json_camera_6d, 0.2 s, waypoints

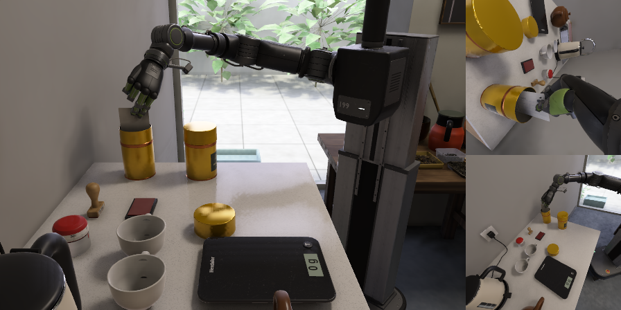R -243 -111 978, -55 78 31, 16 46 -88, 0, tips 17 42 113, 25 56 111, 8 52 114, -13 48 55, -26 46 51. Camera 453, 0 -92 -39
{"arm": {"position": [-0.243, -0.111, 0.978], "rotation": [0.819, 0.436, 0.374, 0.156, 0.458, -0.875], "gripper": 0.000, "thumb": [0.017, 0.042, 0.113], "index": [0.025, 0.056, 0.111], "middle": [0.008, 0.052, 0.114], "ring": [-0.013, 0.048, 0.055], "little": [-0.026, 0.046, 0.051]}}

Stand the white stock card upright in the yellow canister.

{"arm": {"position": [-0.242, -0.086, 0.988], "rotation": [0.819, 0.434, 0.374, 0.157, 0.458, -0.875], "gripper": 0.000, "thumb": [0.019, 0.056, 0.108], "index": [0.024, 0.052, 0.110], "middle": [0.005, 0.044, 0.109], "ring": [-0.013, 0.048, 0.055], "little": [-0.026, 0.046, 0.051]}}
